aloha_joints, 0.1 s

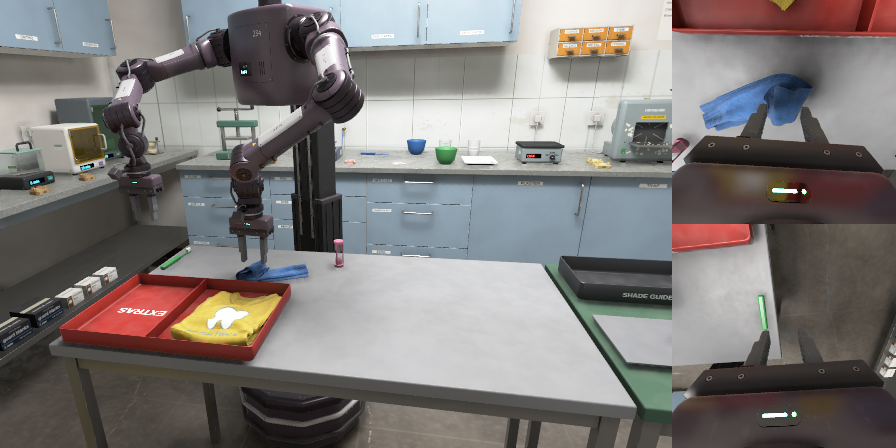R joints 72 30 -101 84 -68 -14 113, 468 -131 153, 0 0 -100, 51 -86 0, 40. L joints 49 46 -99 99 -52 -33 160, 329 181 57, 2 -1 -100, 44 -90 1, 48. Torso joints 930. Base. Camera 975 1063 509, -71 -63 -32, -66 75 -2
[0.861, 0.798, -1.724, 1.727, -0.914, -0.578, 2.797, 0.44, 1.257, 0.524, -1.768, 1.475, -1.187, -0.238, 1.965, 0.36, 0.930, 0.000, 0.000, 0.000]

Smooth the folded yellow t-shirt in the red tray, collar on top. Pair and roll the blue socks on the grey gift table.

[0.890, 0.678, -1.726, 1.646, -1.046, -0.585, 2.803, 0.41, 1.257, 0.524, -1.768, 1.475, -1.187, -0.238, 1.966, 0.36, 0.930, 0.000, 0.000, 0.000]
